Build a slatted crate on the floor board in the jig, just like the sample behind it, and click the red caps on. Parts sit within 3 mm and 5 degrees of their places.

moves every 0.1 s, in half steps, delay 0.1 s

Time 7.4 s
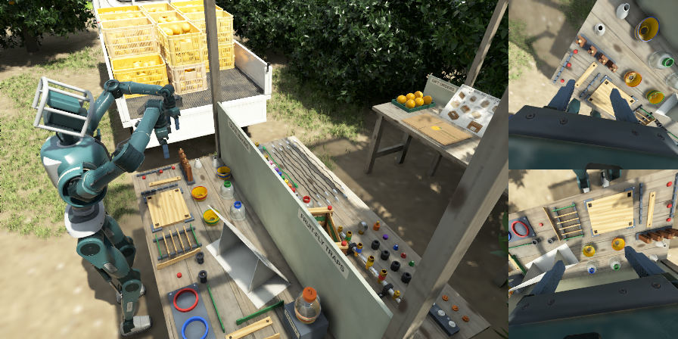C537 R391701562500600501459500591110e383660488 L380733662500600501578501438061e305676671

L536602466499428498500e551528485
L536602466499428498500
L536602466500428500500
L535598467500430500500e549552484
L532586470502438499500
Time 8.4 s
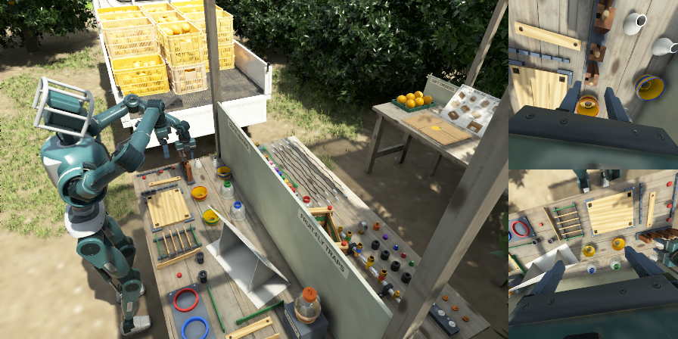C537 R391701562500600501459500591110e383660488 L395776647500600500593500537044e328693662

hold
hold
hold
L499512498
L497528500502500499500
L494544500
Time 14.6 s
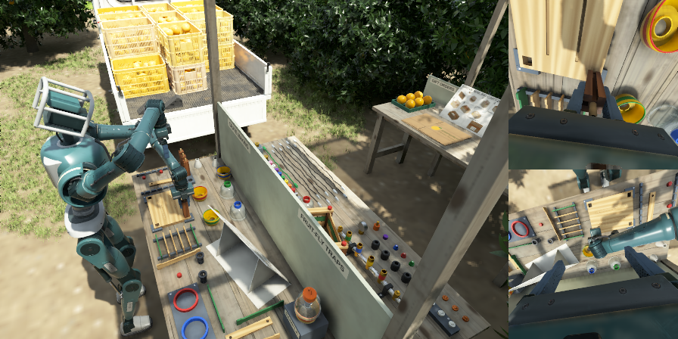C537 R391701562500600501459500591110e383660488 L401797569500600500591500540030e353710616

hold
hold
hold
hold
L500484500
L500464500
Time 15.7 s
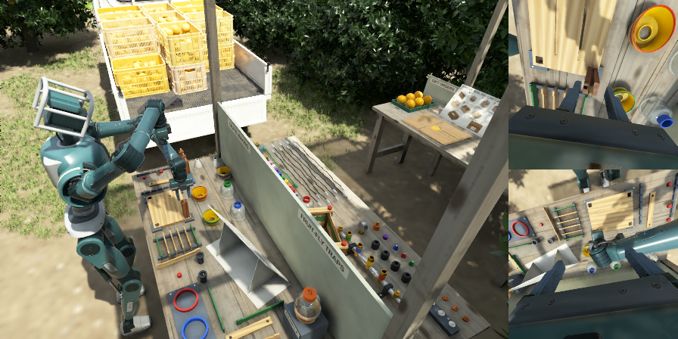C537 R391701562500600501459500591110e383660488 L402784570500600500592500540044e352701620

R501538486500516500460 L487490601
R500564473500528500460 L485498614
R500584466500538500460e506522461 L483496615
R500604460500546500460e506528458 L482496616
R502612456500550500460e506534458 L483498618
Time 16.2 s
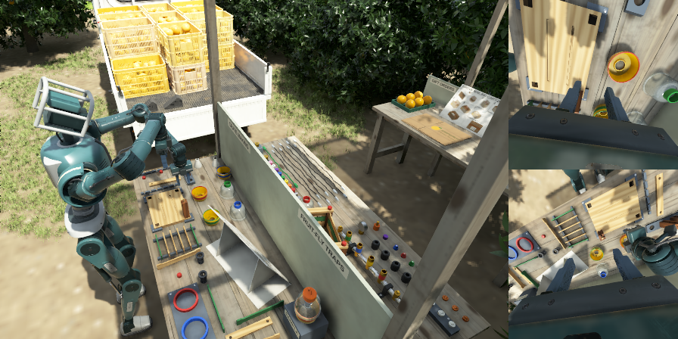C537 R391716556501600501482499598066e384664482 L397780599500600500592500540044e345696641

R502616453500552500464e507538459 L485498617
R500616455500552500500e507538462 L485498617
R499616453500552500500e507540468 L485498617
R499616453498552501500e509544474 L485498617
R500616455500552500500e512560468 L485496617
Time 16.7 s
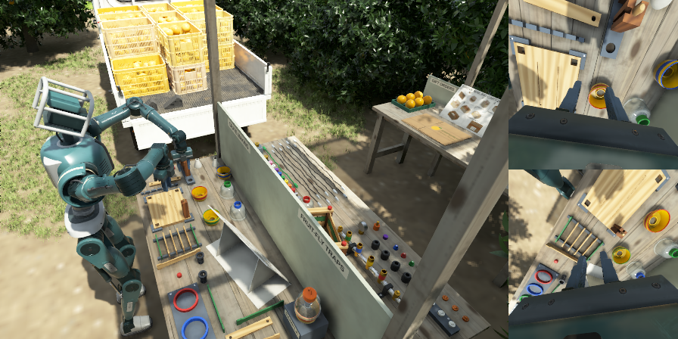C537 R392747544501600500529499596026e386674472 L393779630500600500592500540044e332695659

R500616455500552500500e514582464 L484498612
R500616455500552500500e510592462 L484498601
R502616453500554500500e502588466 L488498584
R502616453500554500500e495586467 L493500562
R503614455500552500500e492576472 L494500539
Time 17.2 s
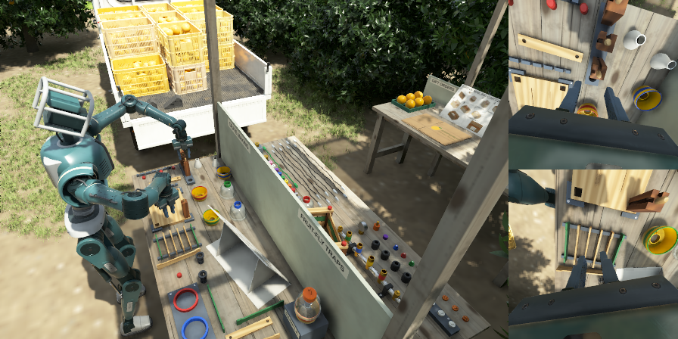C537 R392778532500600500570500572026e388694463 L389779656500600500592500540044e321696669

R501602459499546498500e493558480 L496500520
R501586465499540498500e490552482 Le498500501
R500564473500530500500e490540485
R501544483500520500500
R502520493
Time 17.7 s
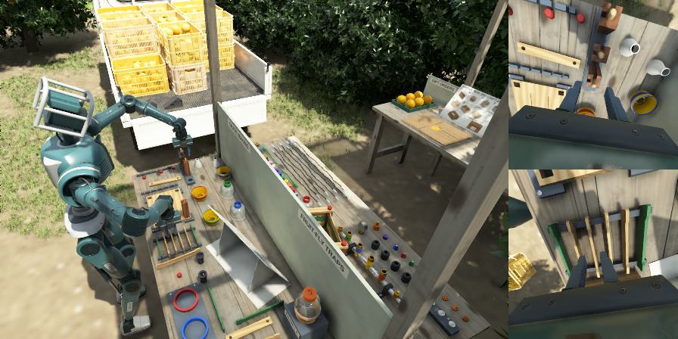C537 R393801523500600500590500543026e386710458 L388779660500600500592500540044e319697670

hold
hold
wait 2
L501518502
R500502500 L501538502
R500514500502500499500 L501552502500498500500
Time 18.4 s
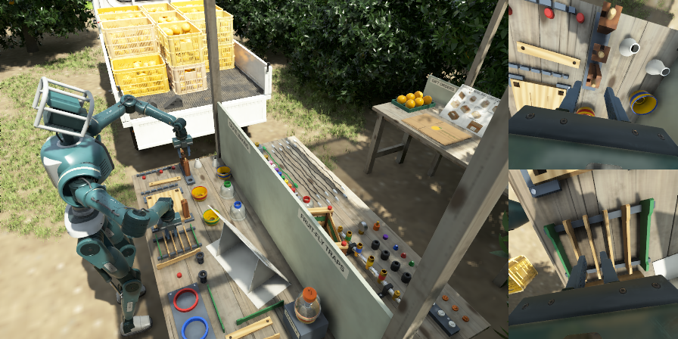C537 R393803523500600500591500541026e386711457 L388780660500600500592500540044e319697670

R500528497 L503554500502498499500
R500536497 L502552499
R502536499 L500548500
R502532499 L498542501
R502526499 L501534502
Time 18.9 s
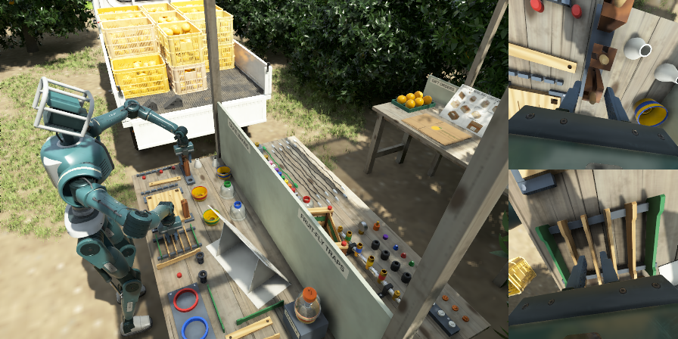C537 R393810522500600500591499541026e387714459 L389793660500600501591500541044e322705669

R499516498 L500520500
hold
R500500500
R501498502499500498474 L500500500500500500460
L500500500500500500460
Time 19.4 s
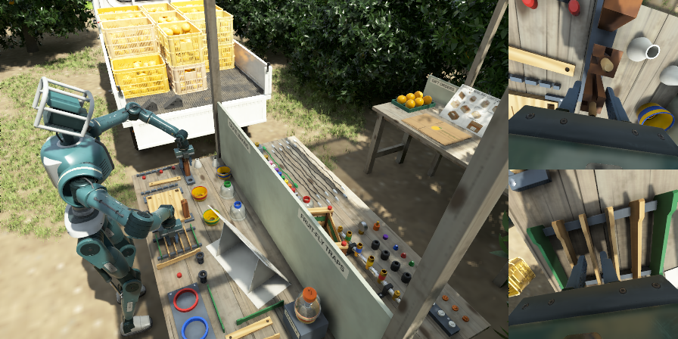C537 R393813522500600500591499541026e387716460 L389798660500600501591500541044e323707668

R500500500 L500500500500500500462
hold
hold
hold
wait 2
R500484500 L500482497
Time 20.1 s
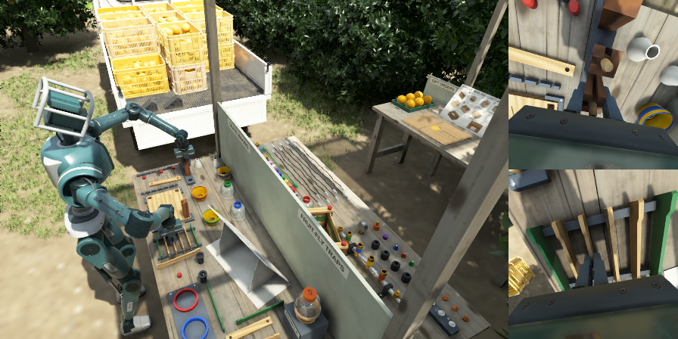C537 R393813522501600500591499541005e387715460 L389798660500600501591500541030e323707668

R504464499 L499466490500504500500
R513442494 L493464464500516500500
R522428489 L486476435500528500500e505474496
R532412482501500502500 L480486406500538500500e512474490
R543400479 L474492388500546500500
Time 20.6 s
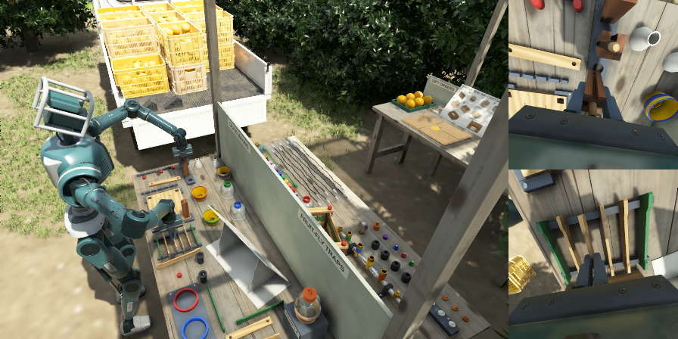C537 R396802521501600500591499541005e385711456 L387792653500600501595499531030e322703669

R546396476 L472494379498552501500
R546398476 L472494376498552501500
R540408479e483472486 L473494378498552501500
R535424483498500501500 L473494378500552500500
R525444486 L473494378500552500500
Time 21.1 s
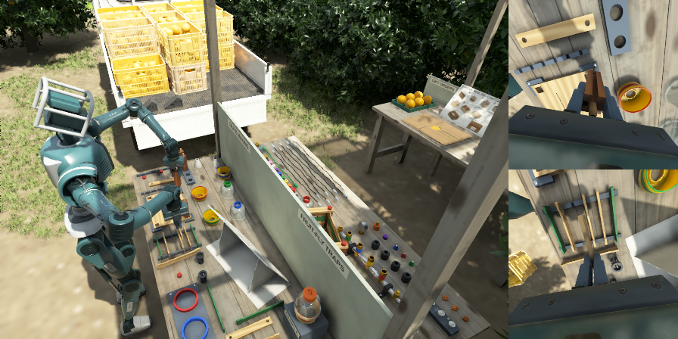C537 R406778515501600501591499541005e377703447 L381790625500600501600500491030e329699663

R516464491 L472496376500552500500e550492441
R507484496 L473498378498550501500
L473500378498550501500
R500500500 L472500376498552501500
L472500376499552498500
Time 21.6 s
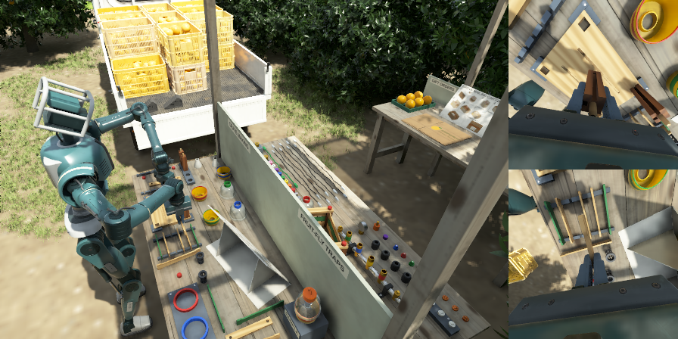C537 R410767513500600500591500541005e376701447 L373789589500600500582500443030e342698647

L472500379499550498500
L474500388498548501500
L480498404498542501500
L483500425500532500500
L489506454500520500500
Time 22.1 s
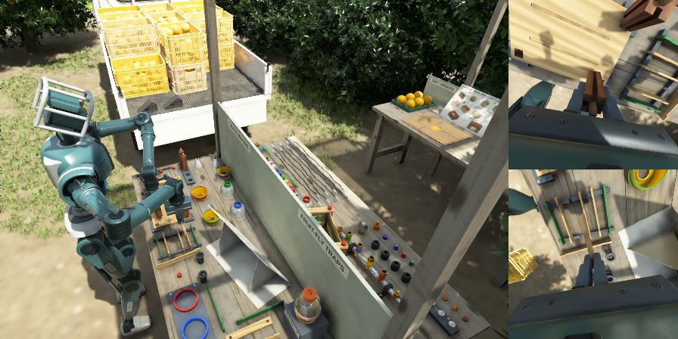C537 R410768513500600500591500541005e376701446 L367789559500600500549500413030e351702625

L496510477500510500500
L499508493
hold
L500500500
hold
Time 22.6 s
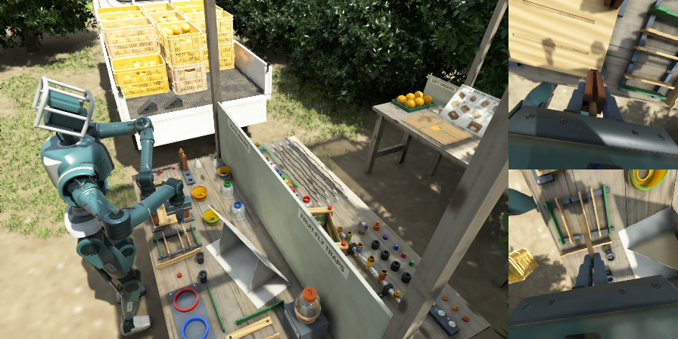C537 R410768513500600500591500541005e376701446 L365791552500600500541500409030e352704619

hold
L499508498
L499518496499502498500
L500522497
L500518500
L500510500
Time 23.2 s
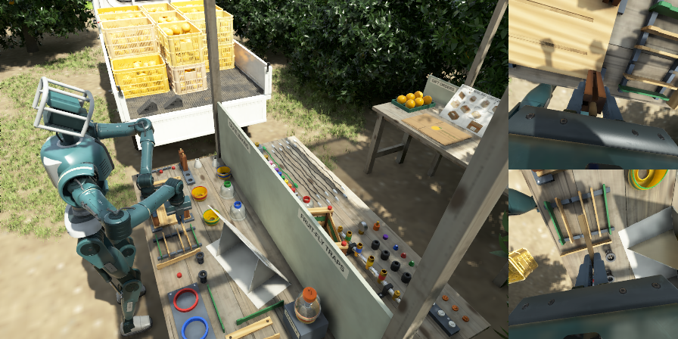C537 R410768513500600500591500541005e376701446 L365794552500600500540500408030e353706618

L500504500
hold
hold
L500506500
L500512500
L500514500
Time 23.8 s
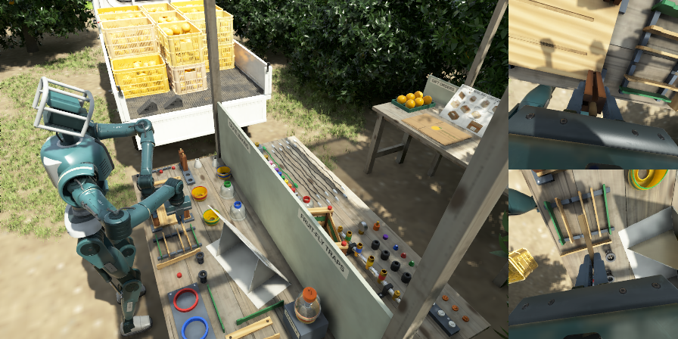C537 R410768513500600500591500541005e376701446 L365796552500600500540500408030e353707618

L500510500500500500510e502498493
L500506500e502496493
hold
hold
hold
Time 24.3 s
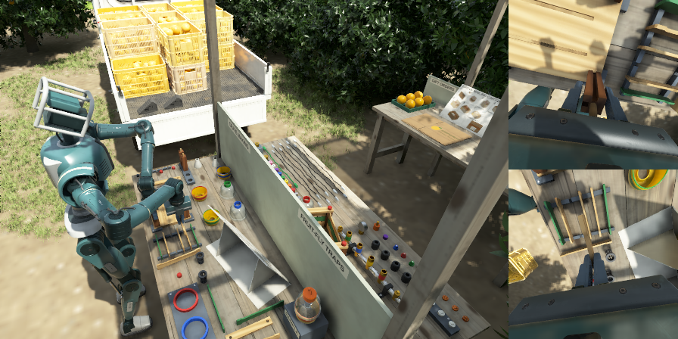C537 R410768513500600500591500541005e376701446 L365798552500600500540500408040e353707617

hold
L500482500
L500460500
L500436500
L499424498
L500432500
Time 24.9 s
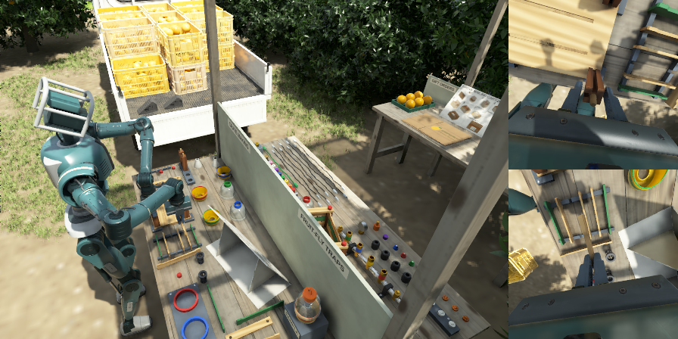C537 R410768513500600500591500541005e376701446 L365791552500600500540499408040e352703619

R500500503500498500500 L498450504500498500504
R493500514500486500500 L501470520501492502500
R484500530500472500500 L506484540500486500500
R471498552500452500500 L511494567500476500500
R462498570500436500500 L515500593500466500500
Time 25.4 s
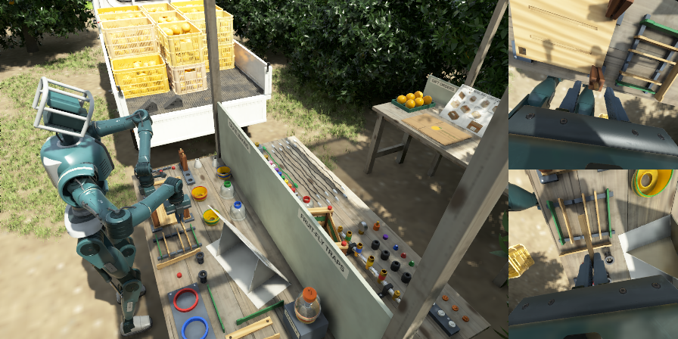C537 R409768516500600500587500550005e378700448 L366779556500600500545500411044e351695624

R454500585500422500500 L518502612500458500500
R451502593501414502500e550482573 L518500622500454500500
R448502596501410502500 L518500625501454502500
R447504594501410502500 L520500623501454502500
R448516593501412502500 L520502623500454500500e442494577
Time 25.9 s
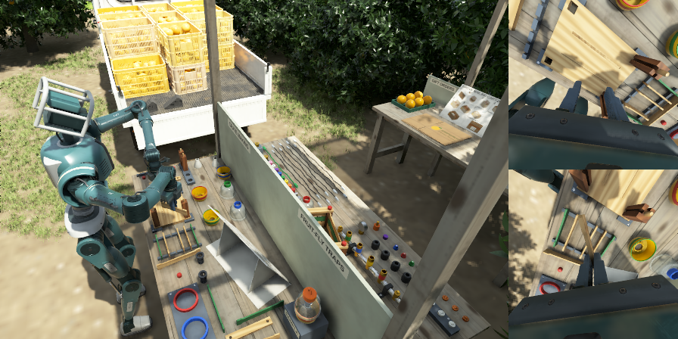C537 R397768537500600500534500594005e390697464 L370778585500600500574499433044e341693647

R453526589501416502500 L520500623500454500500e441490567
R459530575503430500500 L518500625500454500500
R468526557502446499500 L518500625501454502500
R480522535500466500500 L520500623501454502500
R492520518500484500500 L521500622500454500500
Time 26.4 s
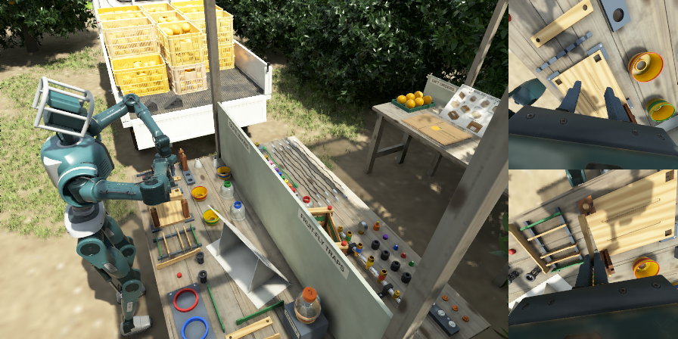C537 R385774558500600500467500594005e398698487 L375779617500600499595500469044e325693665

L520500623500454500500
L520500623502454499500
R499500498500500500500 L518502622502454499500e473506518
L519502619500454500500
L518500609500458500500
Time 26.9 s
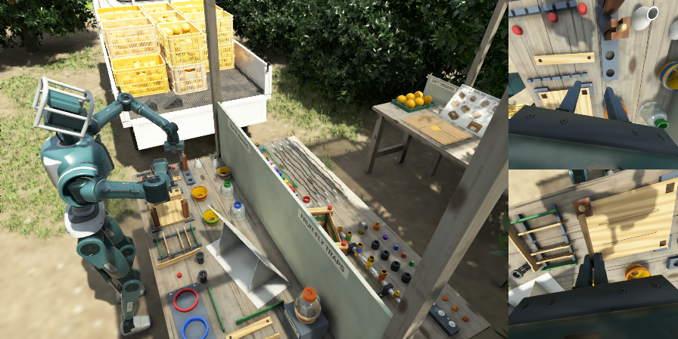C537 R384776561500600500460500592005e399700490 L379779650500600500599500511044e314695673

L515500593501464502500
L509500569501474502500
L507500544502484499500
L504500523
L501498507500498500500
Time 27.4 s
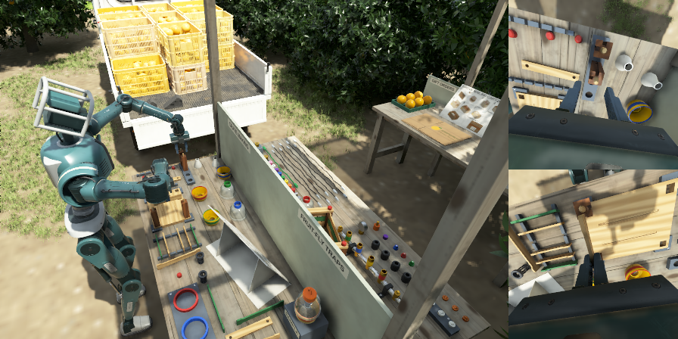C537 R384776561500600500460500592005e399700490 L382779671500600499592501538044e312698675

L502500499
L502500499
hold
hold
R500512500502500499500
R500524500
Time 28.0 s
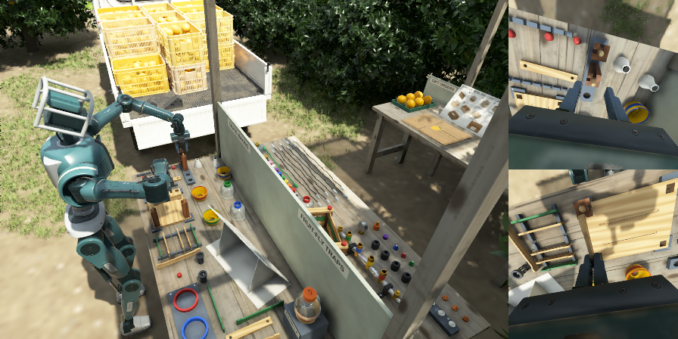C537 R384776561500600500460500592005e399700490 L383779673500600499592500540044e312698675

R500530500503498500500
R501528502
R500524500
R500518500
R500510500
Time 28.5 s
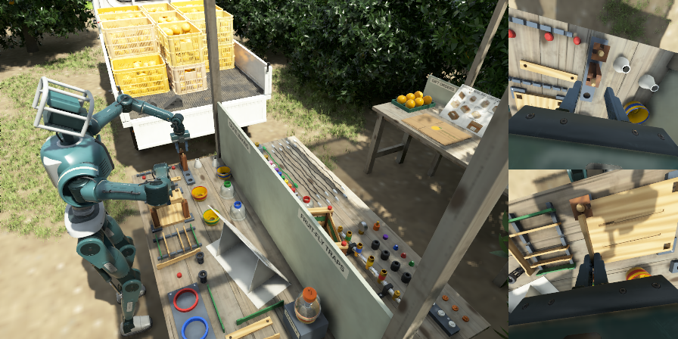C537 R384782561500600501459499591005e399704490 L383779673500600500592500540044e312698675

hold
R500500500
hold
R500502500e500496506
R500516500e501500507
R500532500 L500502500
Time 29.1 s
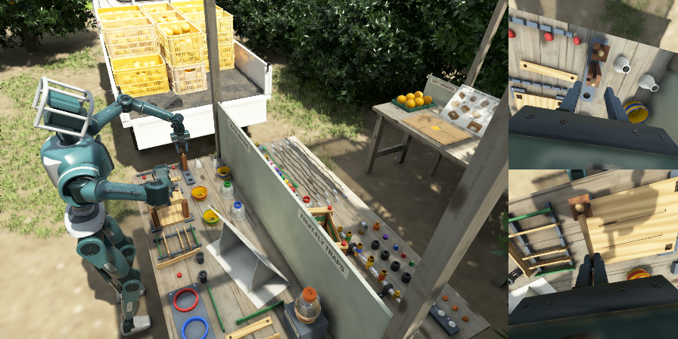C537 R384784561501600501459499591005e399704491 L383779673500600500592500540044e312698675

R501548502 L500520500502500499500
R500560500 L498540501
R500564500 L497552503
R500564500 L498554504502498499500
R501560502 L500552503
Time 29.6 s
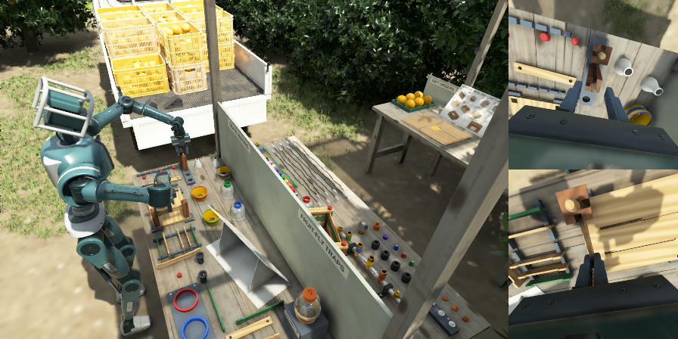C537 R384797561500600501459499591005e399711494 L383785673500600500592500540044e313701675

R500554500 L501548502500500500500
R500540500 L502542499
R500528500 L502534499
R500514500 L500520500
hold
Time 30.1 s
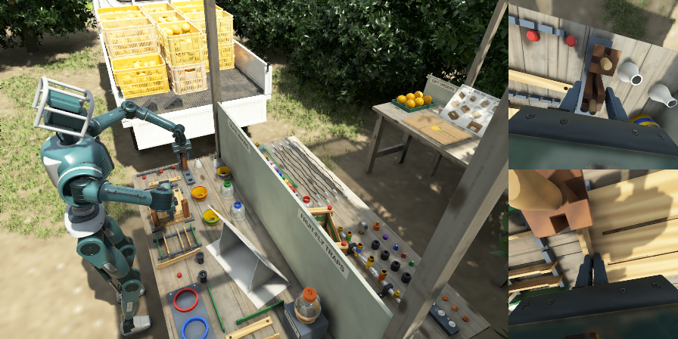C537 R384809561501600501459499591005e399718496 L383797673500600501592500540044e316708673

hold
R500504500500500500517 L500500500500500500460
L500500500500500500460
L500498500500500500460
L500498500500500500466
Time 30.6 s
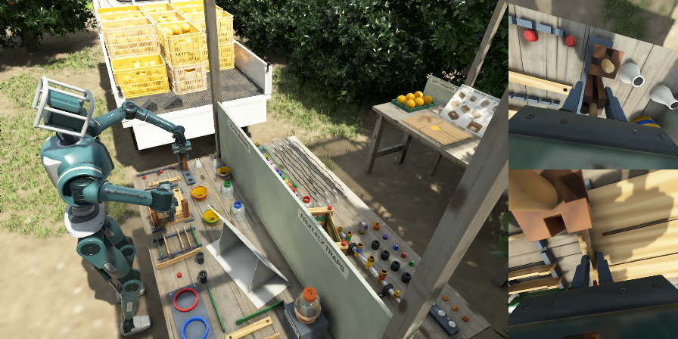C537 R384810561501600501459499591015e399719496 L383798673501600501592499540039e316708673

hold
hold
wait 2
R500480500e498500501 L500484500500498500500e500484500
R500458500e503472492 L500468494500494500500
R500430500e504454489 L499464474500480500500
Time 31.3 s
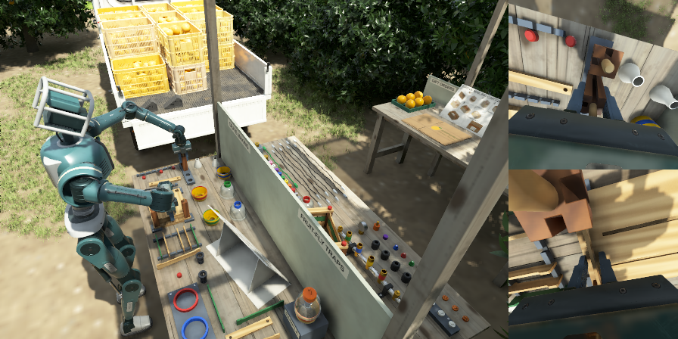C537 R384809561501600501459499591022e399718496 L382797673500600501591499541030e316707673

R500412497e503442482 L495476454501460502500
R500406497500502500500e500446479 L494486431500440500500
R505416493500508500504 L492494414500428500500
R518450484500526500500 L492494406500420500500e513494491
R536490471498548501500 L491496404498416501500e513504491
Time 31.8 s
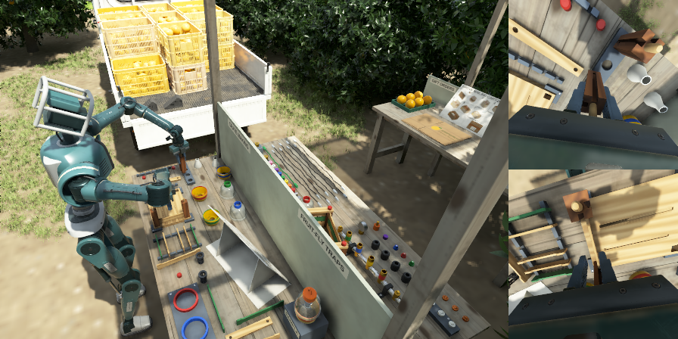C537 R384790561501600502460499592023e399705491 L382792662500600501573499568030e317700672

R552520460498568501500 L493494403497414500500
R563532451498582501500 L493494403500414500500
R566538445498590501500e488518455 L491494404500416500500
R568538444500592500500e486514456 L492494412500422500500
R568540444499592498500e487518464 L492496427500434500500
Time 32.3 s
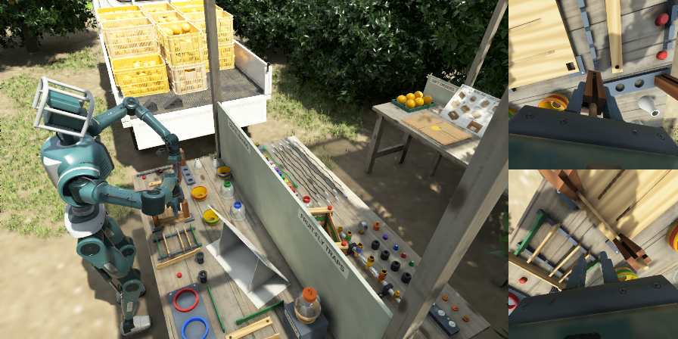C537 R396790551500600501514499599026e397708480 L380790637500600501506499600030e323699668

R568538444497590500500e488516468 L494500444498448501500
R560534450498582501500 L497506466497468500500
R554528458500570500500 L500508482499484498500
R538522470500552500500 L500506494500494500500
R525514481500534500500
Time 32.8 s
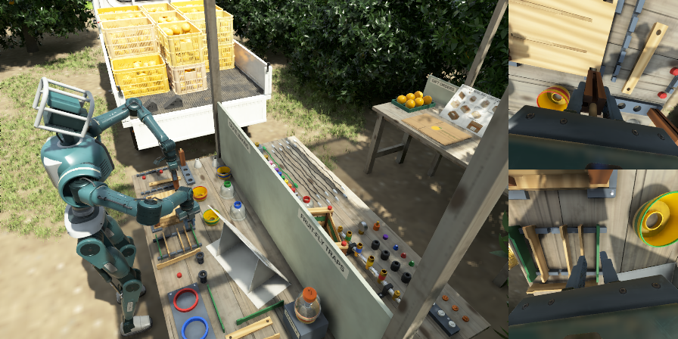C537 R413800537500600500581500559026e394712472 L378791622500600500461500592030e328698663

R513506491500516500500
R503502497 L500500500
hold
hold
hold
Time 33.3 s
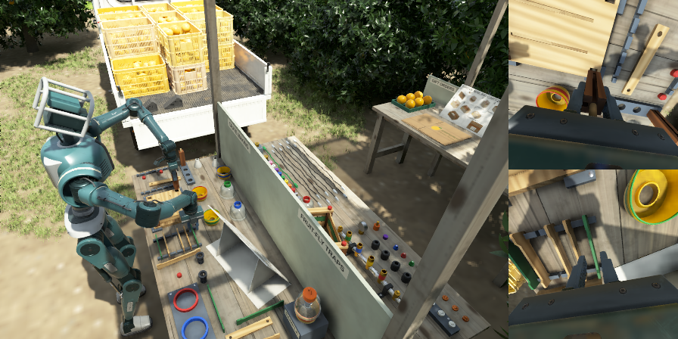C537 R418802534499600500591501541026e393713471 L378791621500600500460500592030e328698663

L499506498
L496512498
L496516498
L499514498
L500514500
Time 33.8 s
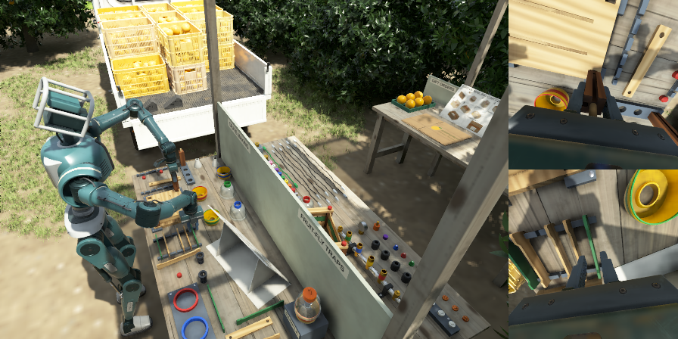C537 R418802534499600500591501541026e393713471 L378794621500600500460500592030e329699663

L500512500
L500508500
hold
hold
hold
R502514499500500497500
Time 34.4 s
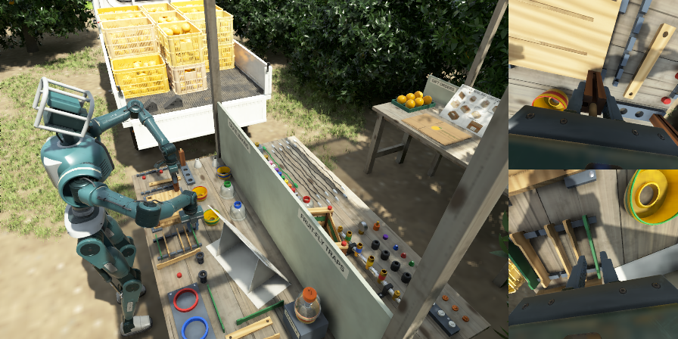C537 R418802534499600500591501541026e393713471 L378796621500600500460500592030e329701662

R500528497 L500500500
R499538496 L500506500
R500540497 L500512500
R502536499 L500514500
R500528500 L500510500
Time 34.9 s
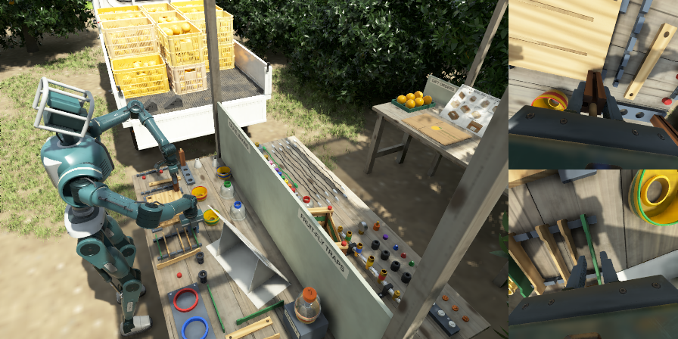C537 R418809533501600500591499541026e394716472 L378797621500600500460500592030e330702662

R500516500 L500506500
hold
hold
R500500500500502497474 L500502500500498500510
hold
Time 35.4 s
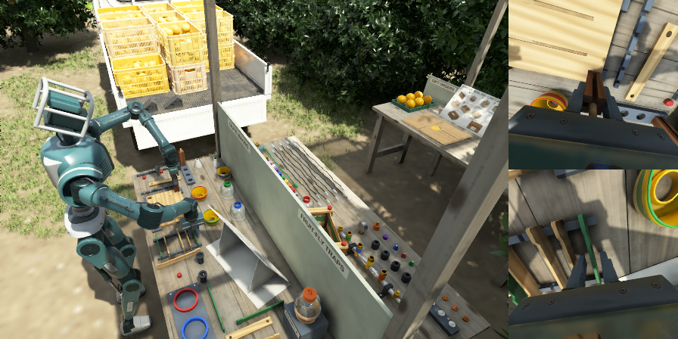C537 R418813533501600500591499541026e394718474 L378798621500600500460500592030e330702662

R500500500500500500500
hold
hold
hold
hold
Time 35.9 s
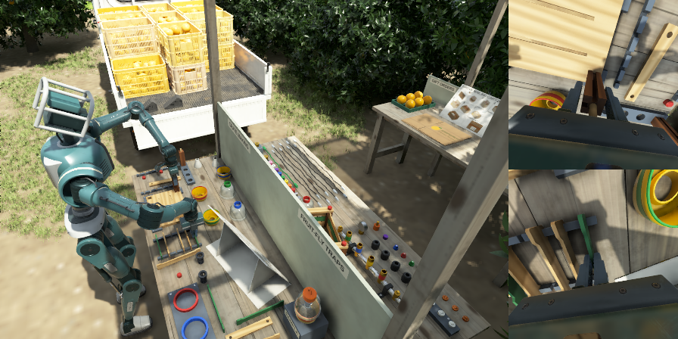C537 R418813533501600500591499541005e394718473 L378799621500600500459500591040e330703662

hold
R500482500 L500482500
R498464501500504500500 L500462500
R489444509500514500500e498468489 L500438500e488456505
R480430517500528500500 L500426500e484454509
R470412526500540500500 L501430502e484458506
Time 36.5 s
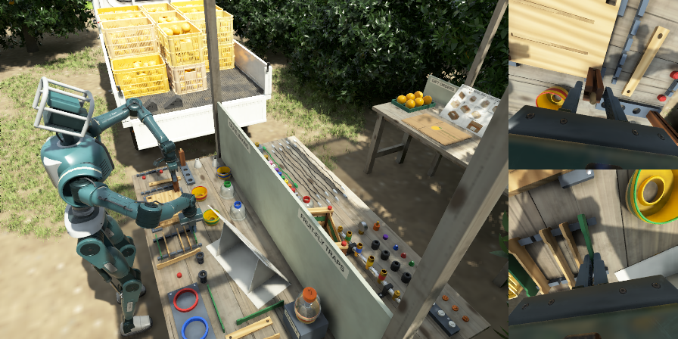C537 R417805534501600500594498534005e393715472 L378789621500600500459500591040e329698663

R462402530498550501500 L498448504500502500504
R459398533498554501500 L497466515
R459398535500556500500 L499480533500500500500
R455404539500562500500 L499494559
R449414545500570500500e508460525 L500498585
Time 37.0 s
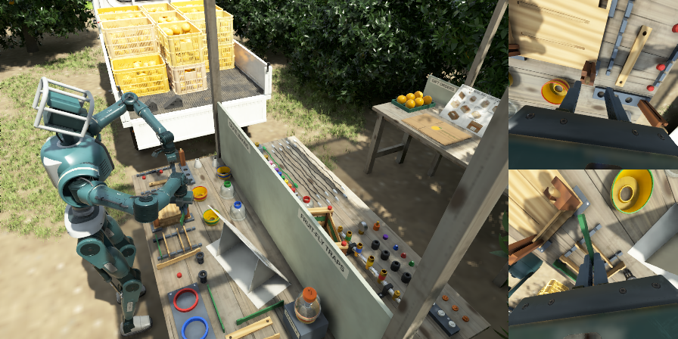C537 R408781541501600500600499494005e393705470 L378779624500600500460500592044e324691665

R441444548498578501500e513468536 L498500605
R438478551501582502500e515482548 L497500616
R438508551501582502500 L499502620
R444524548500578500500 L500500622
R453528541500566500500 L499500620
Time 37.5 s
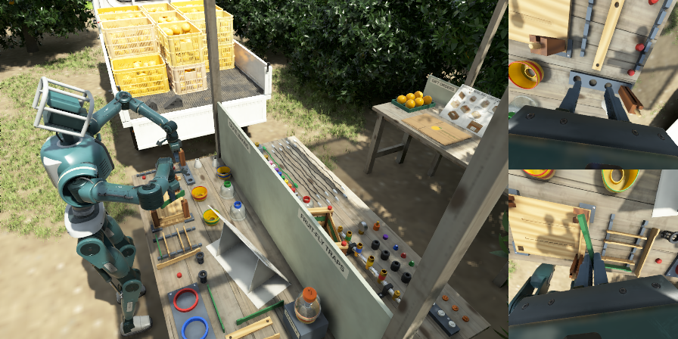C537 R391770555501600500568499427005e396699480 L377779654500600500460500591044e312693674

R465524530500550500500 L497500619
R478520517501532502500 L497500606
R488516508501516502500 L498500589
R497510503 L500500567
L501500544
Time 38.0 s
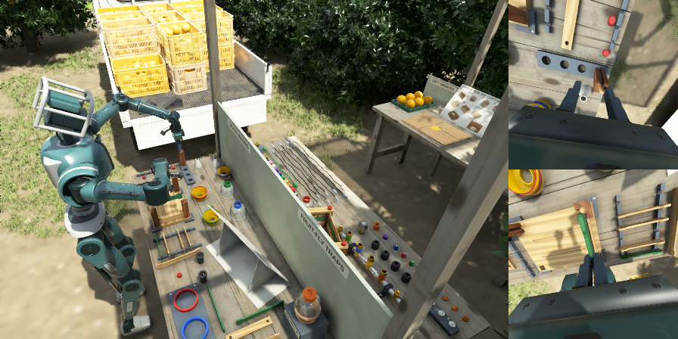C537 R384776561500600500541500409005e399702489 L376779682500600500460500591044e306698678

R500500500 L500500521
hold
hold
hold
hold
R499510498
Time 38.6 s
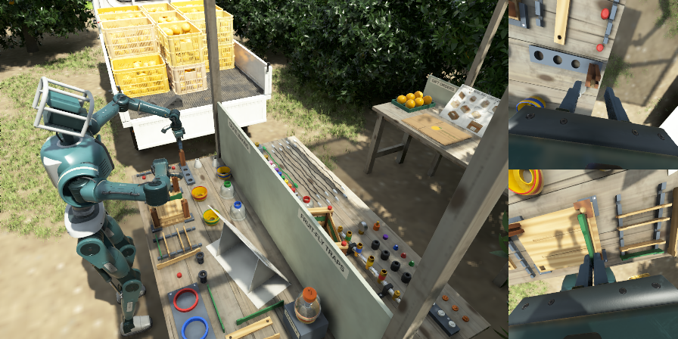C537 R384776561500600500541500409005e399703489 L376779686500600500460500591044e305699678

R496522498500502500500
R496530498
R497530500
R499526498
R500520500
